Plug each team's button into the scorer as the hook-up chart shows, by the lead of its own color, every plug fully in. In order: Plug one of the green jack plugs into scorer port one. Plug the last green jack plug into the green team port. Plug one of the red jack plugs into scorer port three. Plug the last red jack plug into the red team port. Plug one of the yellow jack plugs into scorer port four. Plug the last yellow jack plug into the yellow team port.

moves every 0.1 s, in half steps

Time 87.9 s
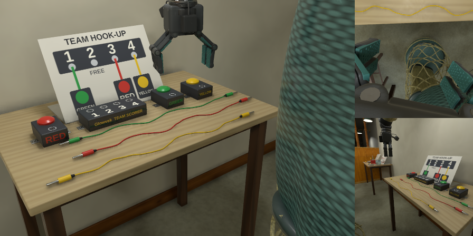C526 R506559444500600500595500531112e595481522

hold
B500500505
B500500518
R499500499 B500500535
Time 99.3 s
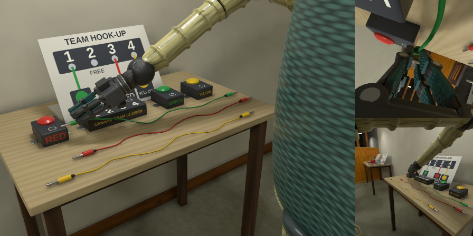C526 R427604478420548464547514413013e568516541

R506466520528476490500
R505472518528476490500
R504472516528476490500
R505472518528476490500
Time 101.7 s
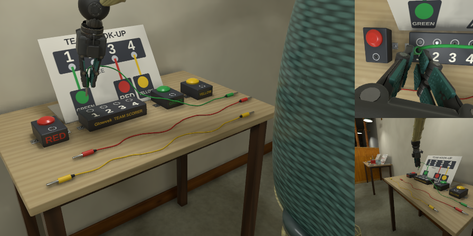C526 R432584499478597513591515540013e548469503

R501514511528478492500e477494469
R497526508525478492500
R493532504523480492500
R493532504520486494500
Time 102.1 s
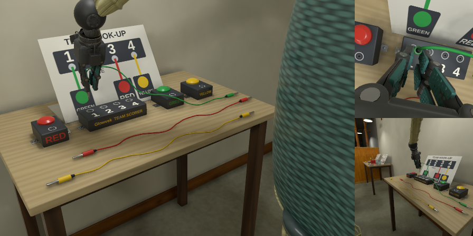C526 R431589501481594528583501556013e543469496

R495522503512490496500
R498510501506494499500
R500504500
hold
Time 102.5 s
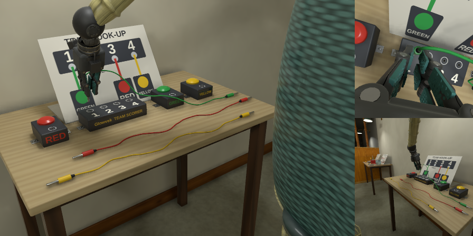C526 R431592502481593532580496559013e540469492

R499500498
hold
hold
R502504499
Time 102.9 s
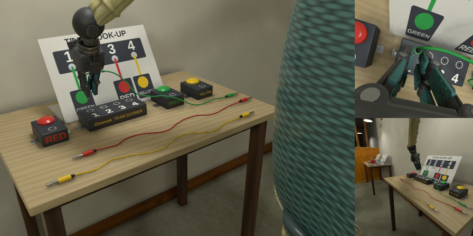C526 R430592502481593532580496559013e539469492

R500510500
R500518500503500501500
R501524502e492510497
R502524499502500504500
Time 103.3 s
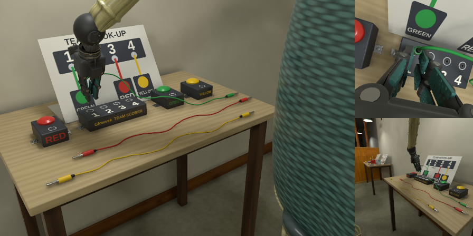C526 R430596502480592533580496559013e538471491

R501522502
R500520500
R499522498
R500524500
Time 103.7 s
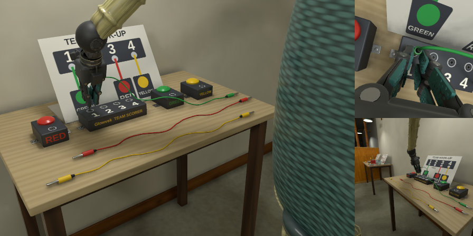C526 R430601502479592534581497559013e536473491

R502524499
R502526499
R502528499e492520506
R500532500e492526515
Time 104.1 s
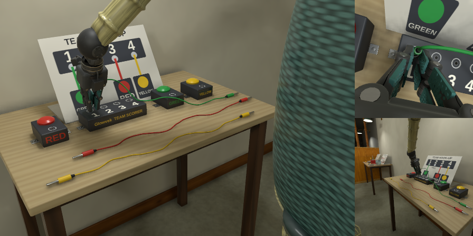C526 R431605502478591535581497559013e534475490

R500534500e496530522
R500536500e496534527
R500528500e500530525
Re500524522
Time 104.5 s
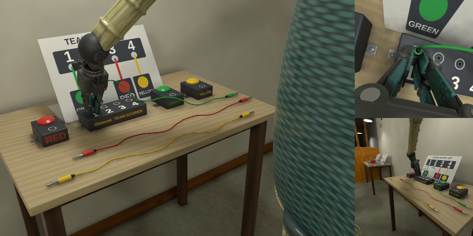C526 R431608502478591535581497559013e534478493

hold
R502508499
R502498499
R501496497
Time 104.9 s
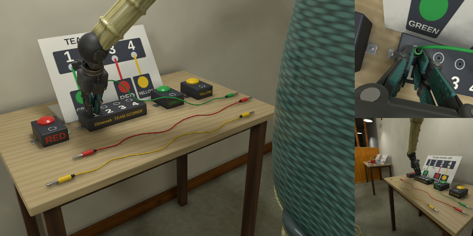C526 R431608502479592534580497559013e535478494

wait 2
R502498499
hold
R502498499500500500500
hold
R500500500
hold
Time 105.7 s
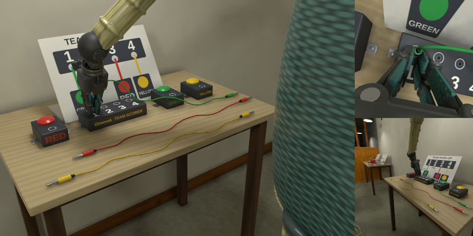C526 R431608502479592534580497559013e535479495

hold
hold
R500500500500500500523
hold
hold
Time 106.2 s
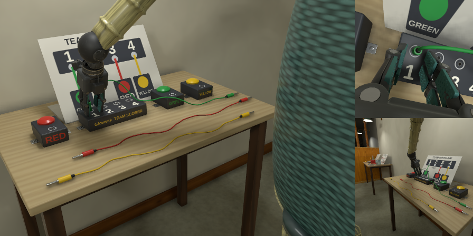C526 R431608502479592534580497559036e535479495

hold
R501496497
R506484490500498496500
R518470482500494491510
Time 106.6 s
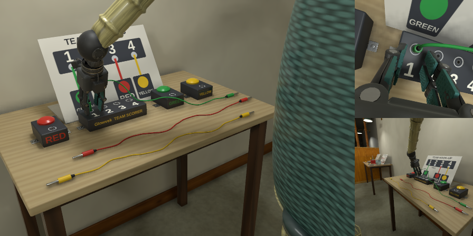C526 R431606501480592533580495560037e535478495

R536456479497490486500
R558454481496488479500e541470526
R578464493493484474500
R593476506493480470500
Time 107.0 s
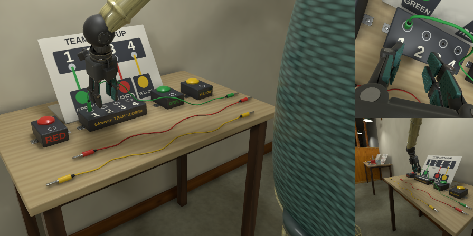C526 R445597498492595529571486569046e543471499

R601482513492478468500e553484545
R602486514494480467500e551490546
R602488519493480465500e547494543
R601490524493478465500e545496540
